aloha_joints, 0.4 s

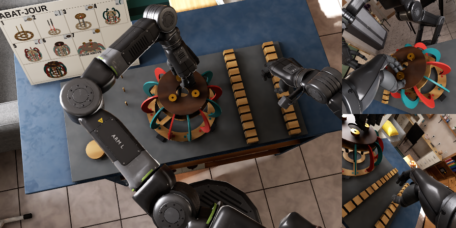R joints 92 5 -91 77 84 -53 13, 491 155 211, 0 0 -100, 47 88 0, 36, tips 15 22 124, 23 72 125, 6 72 125, -10 40 66, -21 39 60. L joints 112 76 -116 87 132 -91 -101, 363 415 205, 0 0 -100, 33 94 0, 29, tips 16 -26 123, 24 -70 125, 6 -70 124, -10 -41 58, -22 -41 52. Torso joints 323. Base. Camera 21 234 1165, 22 14 -96, 51 -86 -1
[1.952, 1.324, -2.024, 1.515, 2.296, -1.594, -1.769, 0.30, 0.016, -0.026, 0.123, 0.024, -0.070, 0.125, 0.006, -0.070, 0.124, -0.010, -0.041, 0.058, -0.022, -0.041, 0.052, 1.609, 0.079, -1.585, 1.340, 1.463, -0.928, 0.219, 0.37, 0.015, 0.022, 0.124, 0.023, 0.072, 0.125, 0.006, 0.072, 0.125, -0.010, 0.040, 0.066, -0.021, 0.039, 0.060, 0.323, 0.000, 0.000, 0.000]

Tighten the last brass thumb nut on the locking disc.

[1.950, 1.324, -2.023, 1.515, 2.296, -1.595, -1.767, 0.46, 0.014, -0.015, 0.124, 0.024, -0.073, 0.125, 0.006, -0.075, 0.126, -0.010, -0.041, 0.063, -0.021, -0.039, 0.058, 1.609, 0.078, -1.585, 1.339, 1.463, -0.929, 0.219, 0.37, 0.015, 0.022, 0.125, 0.023, 0.073, 0.126, 0.006, 0.073, 0.125, -0.010, 0.041, 0.066, -0.021, 0.039, 0.060, 0.323, 0.000, 0.000, 0.000]
